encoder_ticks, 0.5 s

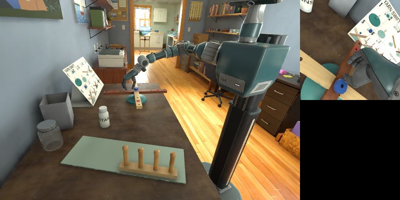R joints 106 102 -121 98 75 -40 9, 422 -551 883, -1 -5 -100, 99 -14 -1, 32, tips 16 27 123, 21 73 125, 4 74 125, -13 74 122, -27 76 109. Torso joints 688. Base. Camera 713 451 1318, -37 -81 -46, -91 40 3
3259,3213,672,3162,2903,1597,2153,32,16,27,123,21,73,125,4,74,125,-13,74,122,-27,76,109,688,0,0,2048

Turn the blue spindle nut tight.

3246,3285,698,3245,2857,1573,2173,39,14,19,125,21,73,125,4,74,125,-13,74,122,-27,76,110,685,0,0,2046
